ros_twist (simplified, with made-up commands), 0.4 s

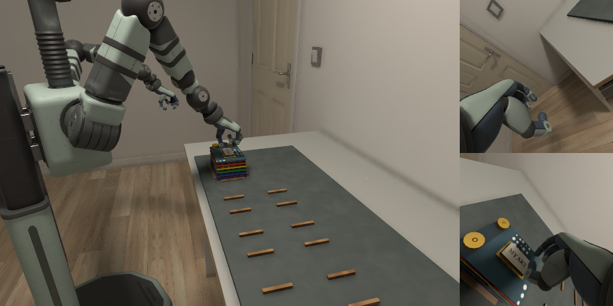R 469 -217 112, 1 1 -100, 91 -41 0, 5, tips 15 27 90, 15 52 91, 5 37 58, -8 35 52. L 501 279 136, 0 0 -100, -99 17 0, 15, tips 14 -20 91, 14 -59 92, 5 -36 62, -8 -34 55. Base. Camera -69 -931 469, 55 74 -39, 79 -61 -2

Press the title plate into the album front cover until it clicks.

right_twist: {linear: {x: -0.032, y: -0.137, z: 0.119}, angular: {x: 0.00, y: 0.00, z: 0.00}}
right_gripper: {position: 0.033}
right_thumb: {thumb_x: -0.006, thumb_y: -0.048, thumb_z: 0.011}
right_index: {index_x: -0.004, index_y: 0.052, index_z: 0.008}
right_middle: {middle_x: 0.000, middle_y: 0.000, middle_z: 0.006}
right_ring: {ring_x: 0.000, ring_y: -0.002, ring_z: 0.008}
left_twist: {linear: {x: 0.000, y: -0.001, z: 0.000}, angular: {x: 0.00, y: 0.00, z: 0.00}}
left_gripper: {position: 0.015}
left_thumb: {thumb_x: 0.000, thumb_y: 0.000, thumb_z: 0.000}
left_index: {index_x: 0.000, index_y: 0.000, index_z: 0.000}
left_middle: {middle_x: 0.000, middle_y: 0.000, middle_z: 0.000}
left_ring: {ring_x: 0.000, ring_y: 0.000, ring_z: 0.000}
cmd_vel: {linear: {x: 0.000, y: 0.000}, angular: {z: 0.000}}
